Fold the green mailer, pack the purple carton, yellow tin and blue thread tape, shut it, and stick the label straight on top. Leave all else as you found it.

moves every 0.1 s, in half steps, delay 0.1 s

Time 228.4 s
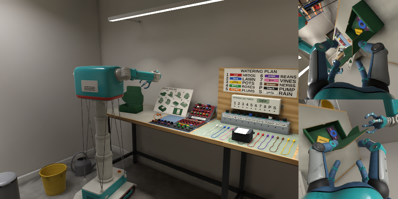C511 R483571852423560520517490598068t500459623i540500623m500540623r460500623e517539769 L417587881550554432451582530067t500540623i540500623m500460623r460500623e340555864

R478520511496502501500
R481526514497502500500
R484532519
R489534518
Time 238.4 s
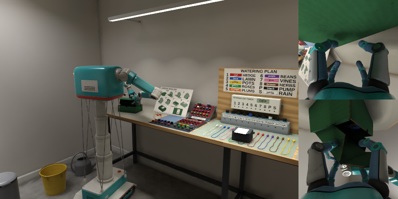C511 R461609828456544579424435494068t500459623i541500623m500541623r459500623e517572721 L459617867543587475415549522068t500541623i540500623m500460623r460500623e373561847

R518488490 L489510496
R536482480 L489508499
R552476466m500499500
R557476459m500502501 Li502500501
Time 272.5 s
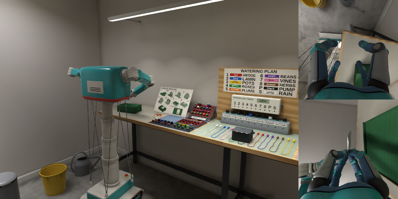C511 R425606854437534569464566434000t500493622i505500623m500506623r493500622e503550771 L360607857500600500470500595068t500541623i541500624m500459623r459500623e296529835

Ri474499480r512498493 B506578523
Ri474499480r512498493 B508579513
Ri474499480r512498493 B508580496
Rt500511493i480500486r515499490 L504498502 B508580489
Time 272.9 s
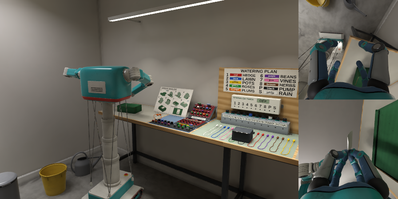C511 R415606856431534563470567432000t500493623i505500623m500506623r493500623e501550781 L350607853500600500462500592068t500541623i541500624m500459623r459500623e288528826

R502496496r515498490
Rr515498491
Rt500510494i477500483r513498492
Rr513498492
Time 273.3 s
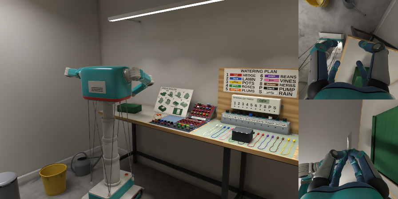C511 R421606857434534566467567433000t500494622i506500623m500506623r493500622e503551777 L356607856500600500466500594068t500541623i541500624m500459623r459500623e293529832

Rr513498492
R492494497r513498492
Rr513498492
Rr513498492
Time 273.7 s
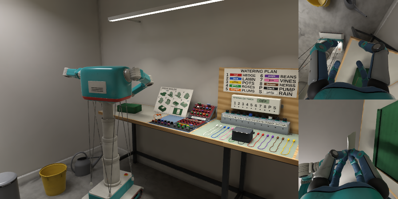C511 R413605856429534562472567431000t500494622i506500623m500506623r493500622e500551783 L348607852500600500460500592068t500541623i541500624m500459623r459500623e287529824

Rr513498492
Ri476500483r513498493
R495494494501502502500r513498493 L499498496t500496501i496500500m500504500r505500500 B501499512
R492492488501514502500r513498492 L509500498500492500500t500488501i488500500m500512500r512500500
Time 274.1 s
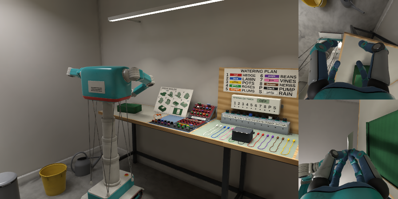C511 R423606856435534568466566434000t500494622i506500623m500506623r493500622e503550775 L358607857500600500468500595068t500541623i541500624m500459623r459500623e294529834

R504494483500528500500r513498492e469416535 L532504507500486500500t500488500i487500500m500512500r512500500
R533496480500540497500i476500482r513498492e473424526 L555502508502488499500t500487500i487500500m500513500r513500500
R540494473499546498500r513498492 L570502514500488500500t500486500i486500500m500513500r513500500
R544494465500558500500t501509495r513498492 L587506518500484500500t500490499i489500499m500511499r510500499
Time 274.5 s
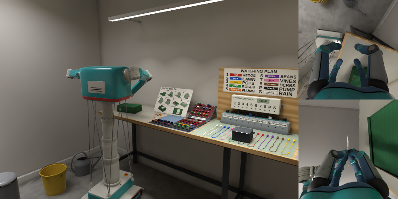C511 R421605854445533577456567439000t500494622i506500623m500506623r493500622e497538784 L360608856500600500458500591043t500528624i529500624m500471624r471500624e295534834

R544494459500568500500r513498492 L597508517500480500500t500490496i485500494m500514495r514500495
R546496458499572498500t501509495r513498493e471518506 L600508515500478500500t500497500i495500500m500505500r505500500
R546498458500574497500r513498493 L601506516500476500500t500493497i490500496m500509496r509500496
R540500463502572499500r513498493 L598506516502476499500t500502502i503500502m500497502r497500502
